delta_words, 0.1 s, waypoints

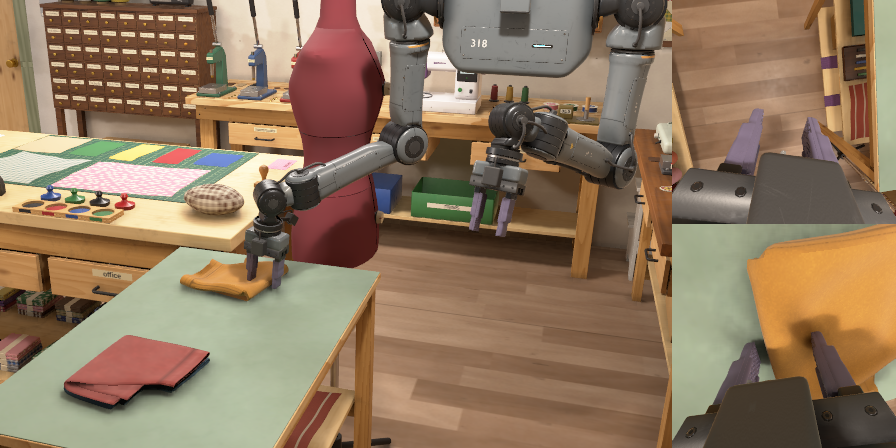R -165 773 1712, -9 99 5, -90 -11 43, 58. L 298 526 1413, -19 94 -28, -83 0 56, 44. Base. Camera 795, 0 35 94, 100 -1 0

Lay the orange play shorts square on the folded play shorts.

R down 2 tipaway 0 B500500500
